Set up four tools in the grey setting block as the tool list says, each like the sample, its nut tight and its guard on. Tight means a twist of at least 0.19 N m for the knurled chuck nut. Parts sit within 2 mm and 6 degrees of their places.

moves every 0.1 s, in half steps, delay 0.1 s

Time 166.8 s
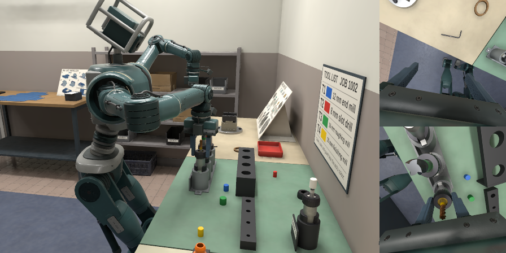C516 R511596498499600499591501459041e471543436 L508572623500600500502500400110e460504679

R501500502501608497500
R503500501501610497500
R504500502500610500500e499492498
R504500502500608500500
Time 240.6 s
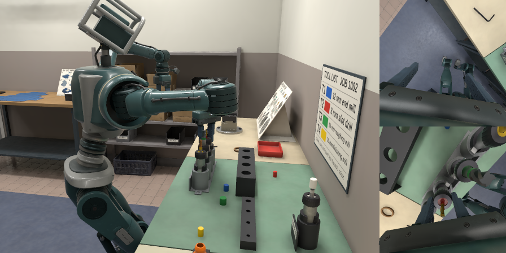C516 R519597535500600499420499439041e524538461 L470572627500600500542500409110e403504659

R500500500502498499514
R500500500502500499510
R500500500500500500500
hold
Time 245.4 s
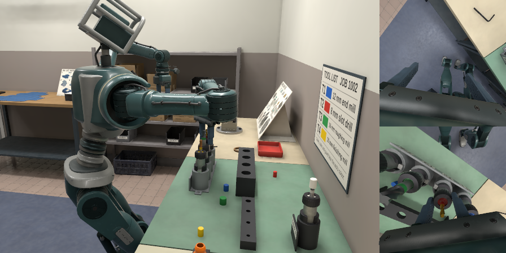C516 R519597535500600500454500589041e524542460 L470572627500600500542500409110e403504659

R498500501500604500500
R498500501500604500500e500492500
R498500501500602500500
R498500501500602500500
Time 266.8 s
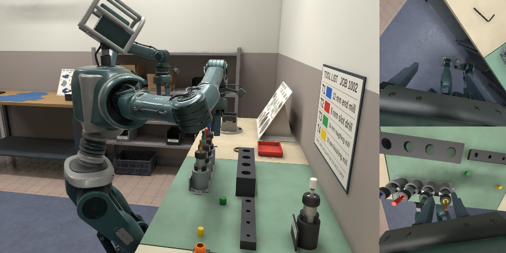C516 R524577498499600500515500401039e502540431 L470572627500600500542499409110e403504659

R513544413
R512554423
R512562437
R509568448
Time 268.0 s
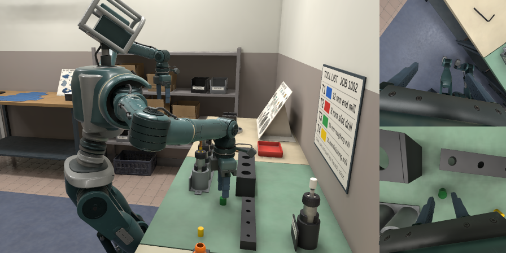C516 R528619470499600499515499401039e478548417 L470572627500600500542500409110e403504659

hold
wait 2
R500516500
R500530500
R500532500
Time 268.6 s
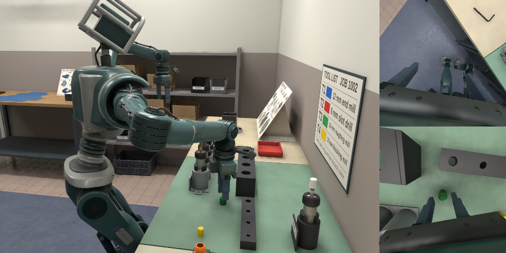C516 R528621470500600499515499401039e478548417 L470572627500600500542500409110e403504659

R500524500
R500514500
hold
R500500500
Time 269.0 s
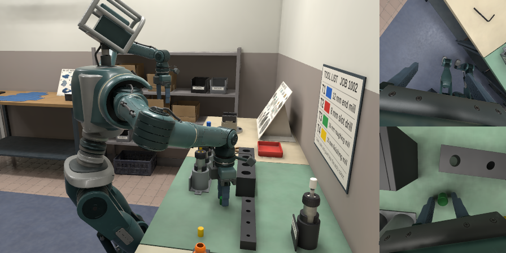C516 R528625470500600499515499401039e480548418 L470572627500600500542500409110e403504659

R500500500500500500461
hold
hold
hold
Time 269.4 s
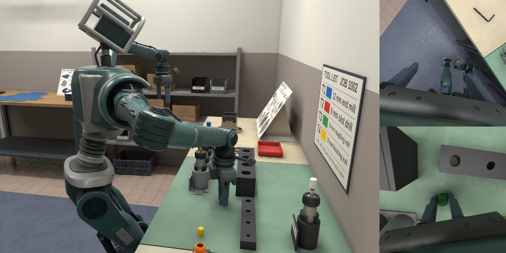C516 R528625470500600499515499401023e480548418 L470572627500600500542500409110e403504659

hold
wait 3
R498476501
R497450507
R494430517
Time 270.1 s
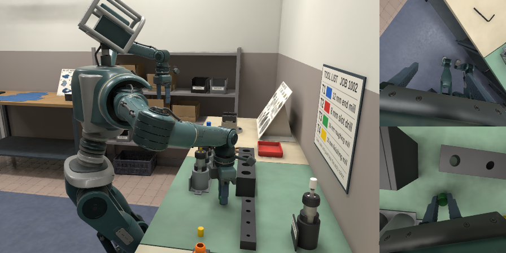C516 R528623470500600499515499401021e479548417 L470572627500600500542500409110e403504659

R491418531
R487414545
R483418554
R483424561
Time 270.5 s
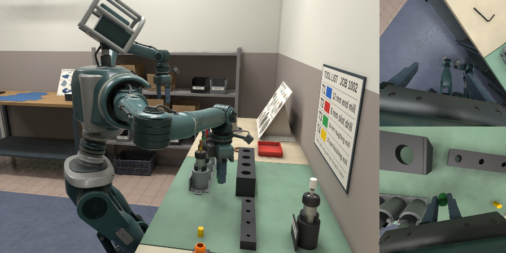C516 R527609475500600499515499401021e480547418 L470572627500600500542500409110e403504659

R482426567
R481430570
R479432571
R478434573e565466547
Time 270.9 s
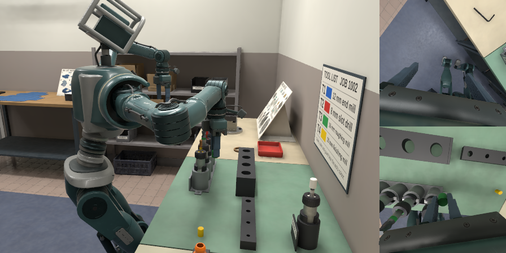C516 R522590491500600499515499401021e492545423 L470572627500600500542500409110e403504659

R479436575
R479442575
R480450572
R485468560
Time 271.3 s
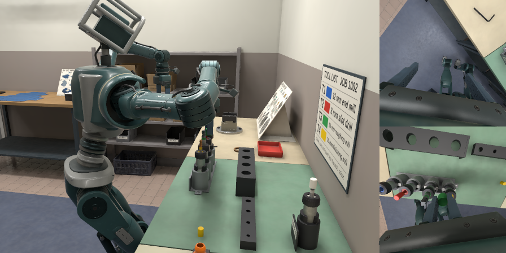C516 R518576507500600499515499401021e506537435 L470572627500600500542500409110e403504659

R487490545
R494512525
R498522508
R498518501
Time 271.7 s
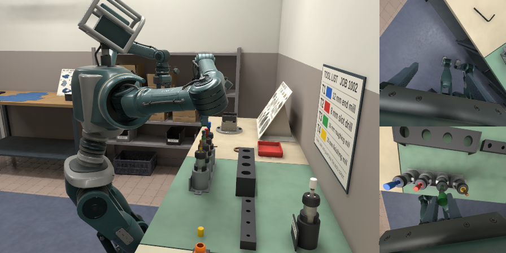C516 R515573517500600499515499401021e513533444 L470572627500600500542500409110e403504659

hold
hold
hold
hold
R501504502
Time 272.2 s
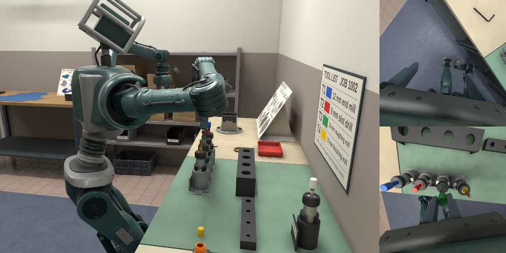C516 R515575517500600499515499401021e513534444 L470572627500600500542500409110e403504659

R501506502
R501510502
R500512500
R499512498
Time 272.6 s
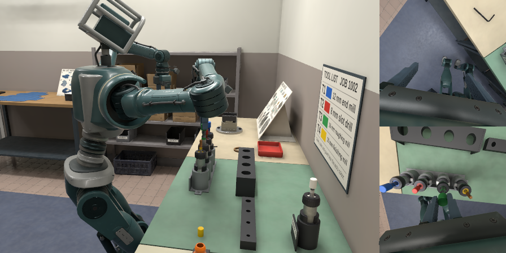C516 R515577517500600499515499401021e513535444 L470572627500600500542500409110e403504659

R499510498
R500510500
R500512500
R500512500
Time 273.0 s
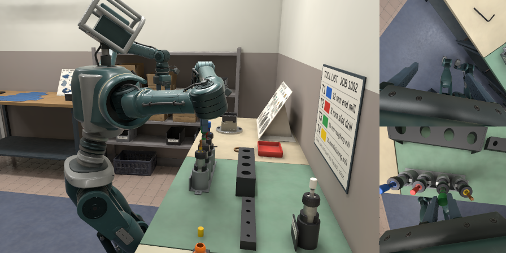C516 R515579517500600499515499401021e513536443 L470572627500600500542500409110e403504659

R500510500
R500510500
R500508500
hold
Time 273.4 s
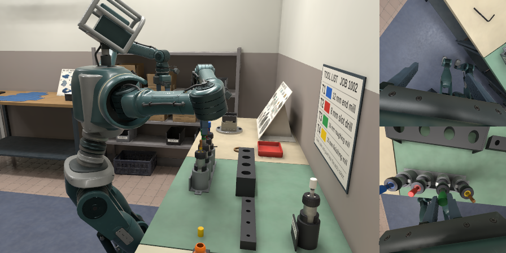C516 R515582517500600499515499401021e513537443 L470572627500600500542500409110e403504659

hold
R500500500500500500515
R500500500500500500511
hold
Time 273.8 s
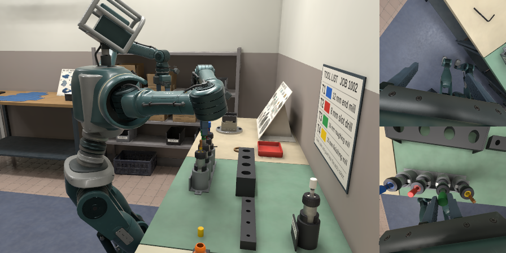C516 R515582517500600499515499401027e513537443 L470572627500600500542500409110e403504659

hold
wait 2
R502480499e497486499
R502460496
R510460482502494499500
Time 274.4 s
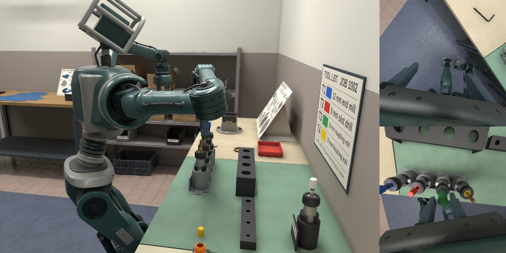C516 R515580517500600499515499401032e513536443 L470572627500600500542500409110e403504659

R520474463501488497500
R524492435501480497500
R525510413500472496500
R520524400501468495500
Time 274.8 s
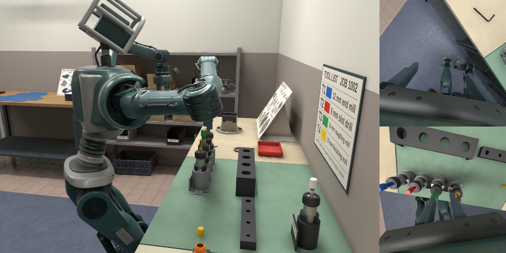C516 R519574509501600500524500403032e507536436 L470572627500600500542499409110e403504659

R513530397501466495500
R504536397501464495500
R498540399501464495500
R492544400501466495500e382544458
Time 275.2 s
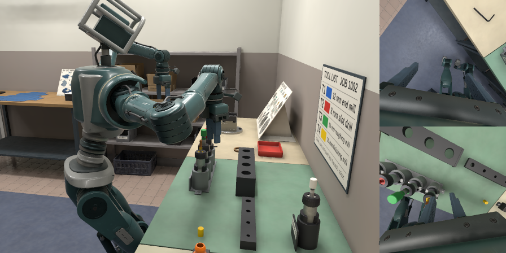C516 R522581487504600503547500412032e487546420 L470572627500600500542499409110e403504659

R487544400503466493500e377542469
R482546404504464495500e377536480
R480546403502464496500e389528494
R477548407502466496500e393526501
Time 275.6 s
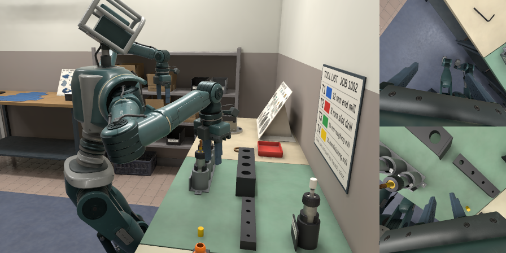C516 R519590465507600507568501427032e460554413 L470572627500600500542499409110e403504659

R474550406502466496500e406524510
R474554409502466496500
R473558411503468498500
R473562419503470498500
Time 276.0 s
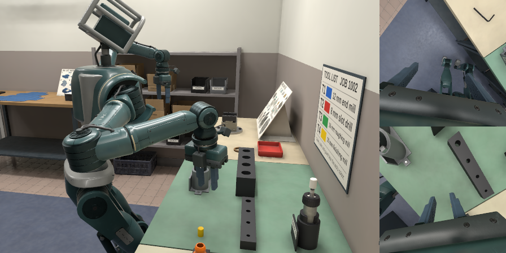C516 R513602445507599512584501446032e439559415 L470572627500600500542499409110e403504659

R477564430503474498500e461512512
R485556455502484499500e482516508
R494544478500492500500
R499524491
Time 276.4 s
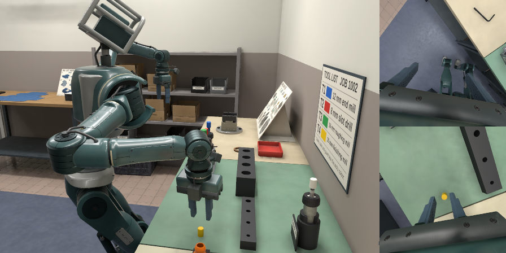C516 R508615430505599516593501462032e430562417 L470572627500600500542500409110e403504659

R499508498
hold
hold
R503514501
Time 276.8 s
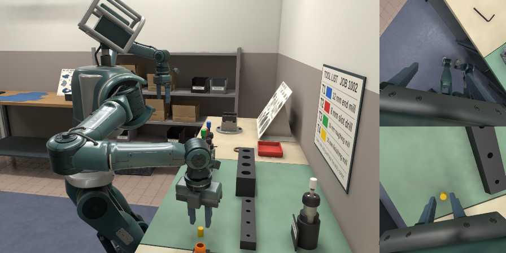C516 R508618429505599516593501464032e430562418 L470572627500600500542500409110e403504659

R503528501
R502530499
R500524500
R498514501
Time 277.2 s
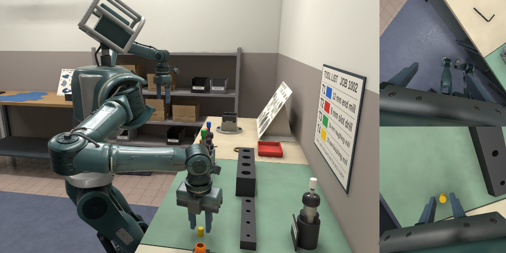C516 R508623429505599516593501464032e430562417 L470572627500600500542500409110e403504659

Re499510503
R500500500
R500500500500500500468
hold
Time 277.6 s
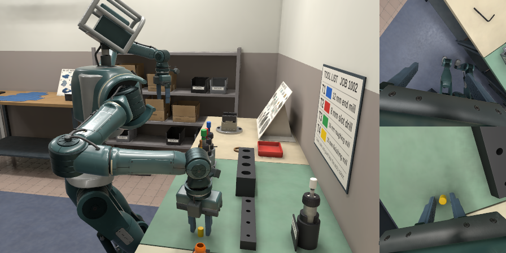C516 R508625429505599516593501464032e430563418 L470572627500600500542500409110e403504659

hold
hold
hold
hold
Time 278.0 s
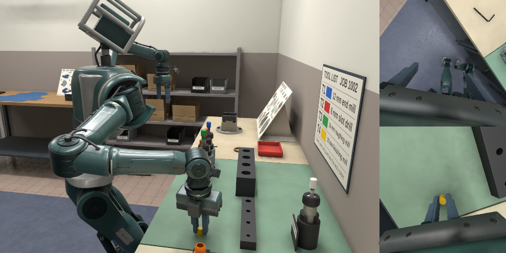C516 R508625429505599516593501464015e430563418 L470572627500600500542500409110e403504659

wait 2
R501480506500498500500
R500456516500494500500
R502440538500486500500
R504432558500480500500e519492493
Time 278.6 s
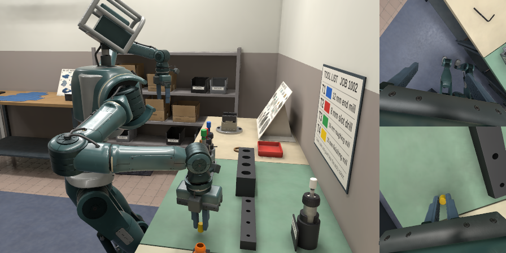C516 R508622430505599516594501465015e430562417 L470572627500600500542500409110e403504659

R505432571500474500500e527494491
R507434578502472499500e541492490
R508438579500470500500e554492489
R510438583501470502500
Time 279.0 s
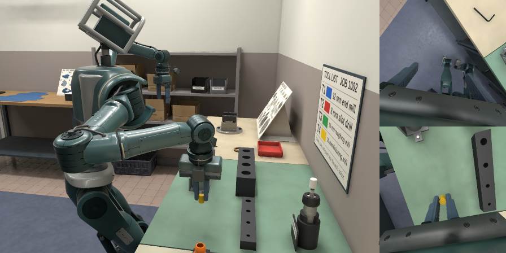C516 R509605445502599516599500483015e436560415 L470572627500600500542500409110e403504659

R511440584501470502500
R510442583500470500500
R510442583502470499500
R510444583503470501500
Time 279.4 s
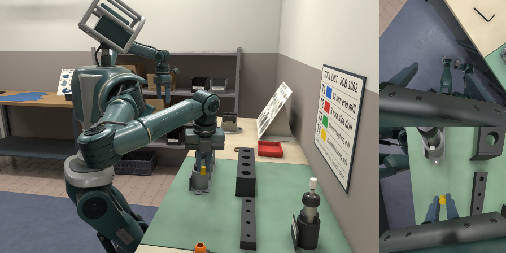C516 R512592463498599516600501506015e452556413 L470572627500600500542500409110e403504659

R507446586501468502500
R503448587500468500500
R497452588502470499500
R493458586502470499500
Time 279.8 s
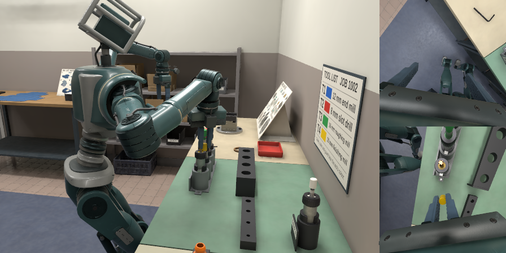C516 R513580482494599515596501529015e474549416 L470572627500600500542500409110e403504659

R492474572501476502500
R490492554501482502500
R493512532
R498522513502496499500
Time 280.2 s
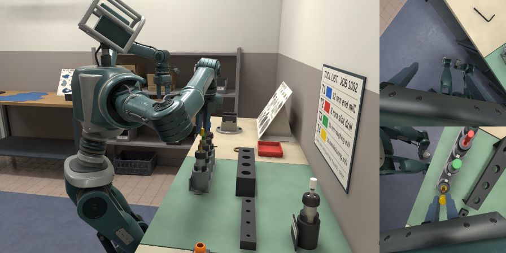C516 R512574498491599514589501546015e491543423 L470572627500600500542500409110e403504659

R499516503
hold
hold
hold
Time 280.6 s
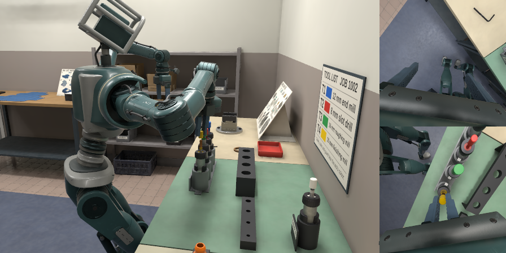C516 R511577499492599515588500548015e491544423 L470572627500600500542500409110e403504659

R502502499
R502504499
R500506500
R500510500
R500512500
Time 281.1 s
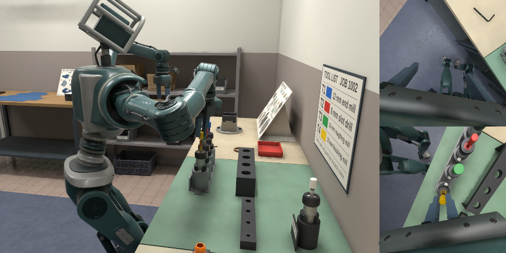C516 R511578499492599515588500548015e491544423 L470572627500600500542500409110e403504659

R500510500
R500510500
R500512500
R500512500
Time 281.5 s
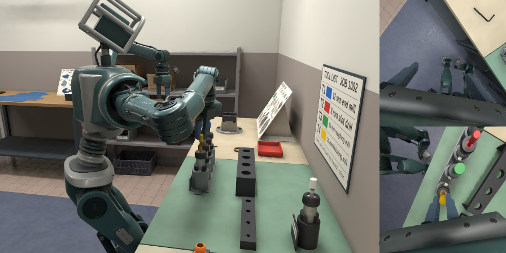C516 R511581499492599515588500548015e491544423 L470572627500600500542500409110e403504659

R500512500
R500510500
R499510498
R499510498
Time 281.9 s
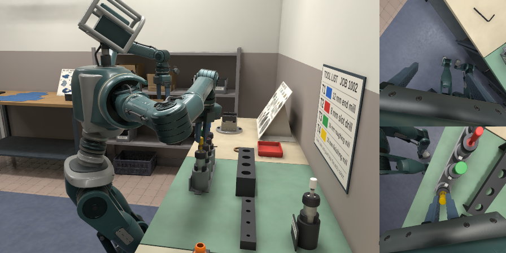C516 R511583499492599515588500548015e490544422 L470572627500600500542500409110e403504659

R500506500
hold
hold
R500500500500500500514
R500500500500500500511
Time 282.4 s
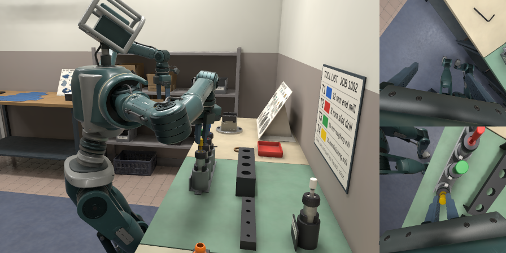C516 R511584499492599515588500548015e490545422 L470572627500600500542500409110e403504659

hold
hold
hold
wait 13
Re503506501
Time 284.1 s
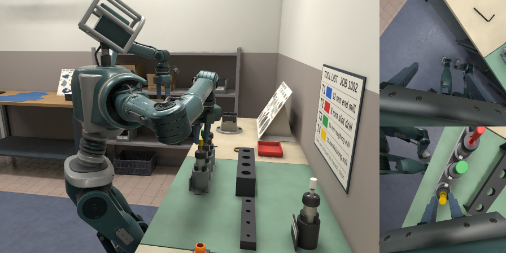C516 R511584499492599515588500548026e490545422 L470572627500600500542500409110e403504659

hold
hold
hold
Re500496500
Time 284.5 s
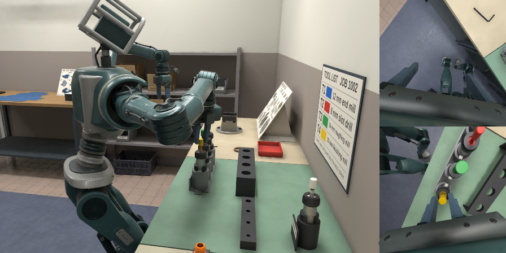C516 R511584499492599515588500548026e490546422 L470572627500600500542500409110e403504659

R500496500e501494502
R500480500e504496502
R501460497e508496505
R501444486496500498500e508494505
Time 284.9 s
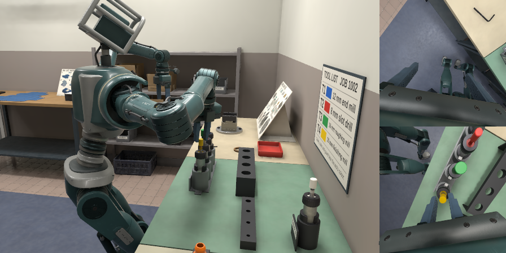C516 R511581499492599515588500548026e490545422 L470572627500600500542500409110e403504659

R504436472493500497500e505494501
R508436451490500494500e496494498
R512442437487500494500e489496493
R510458443488500495500e489498493
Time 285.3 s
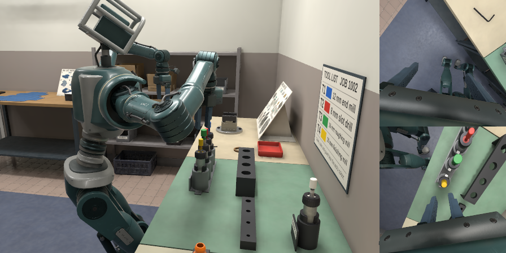C516 R512567491495599509588500548026e490544422 L470572627500600500542500409110e403504659

R509472453491500496500e490500494
R508476458491500496500e470468488 Le500502500
R508476463491500496500e456444484
R508472458488500495500e444422484
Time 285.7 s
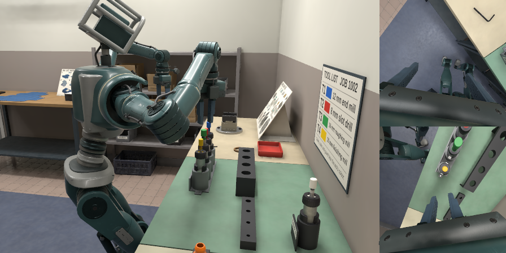C516 R514562483497600505588500547026e487544421 L470572627500600500542500409110e403504659

R510466459487498494500e442414485
hold
hold
hold
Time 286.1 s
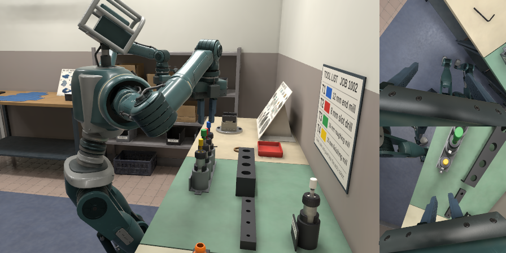C516 R515560477498600503589500546026e480539418 L470572627500600500542500409110e403504659

hold
R500498500
hold
hold
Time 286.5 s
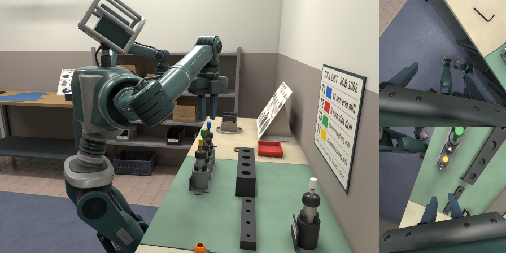C516 R515558477499600500588501548026e479533419 L470572627500600500542500409110e403504659

hold
hold
hold
hold
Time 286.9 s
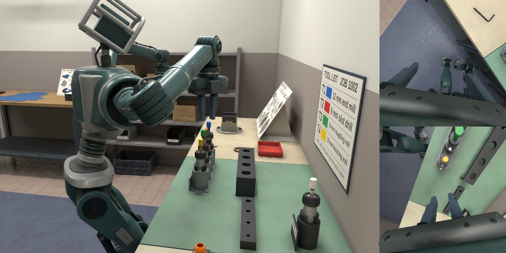C516 R515558477499600500588501548026e479533419 L470572627500600500542500409110e403504659

hold
hold
hold
hold
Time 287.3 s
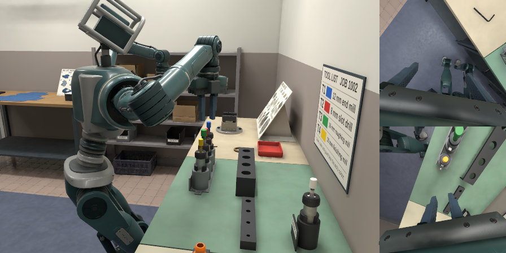C516 R515558477499600500588501548026e479533419 L470572627500600500542500409110e403504659

done
